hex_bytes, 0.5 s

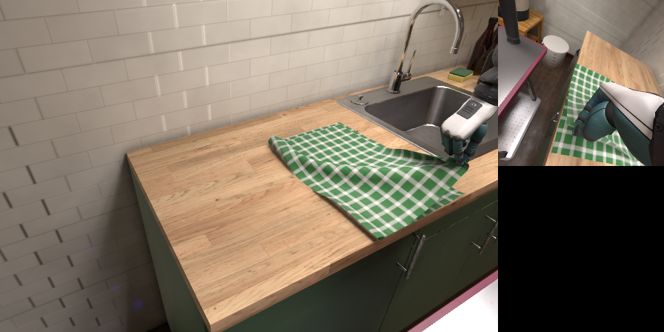R 486 441 654, 22 97 2, -94 22 -26, 0, tips 16 38 125, 18 52 126, 6 45 63, -10 43 56. Camera 555, 0 57 82, 100 0 0

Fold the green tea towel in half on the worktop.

7FF8057ED800800801FFF800800800800800800800800800800800800
